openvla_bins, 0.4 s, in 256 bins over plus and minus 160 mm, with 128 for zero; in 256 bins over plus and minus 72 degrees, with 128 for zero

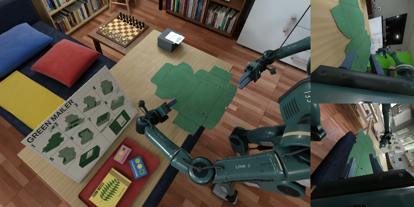R 453 -102 1027, -73 69 -2, -44 -49 -75, 42. L 77 2 954, 61 -43 66, 52 -41 -75, 46. Base. Camera 1704, 0 -53 -85

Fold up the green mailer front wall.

132 143 131 119 127 132 98 126 124 126 134 133 131 106 128 128 128
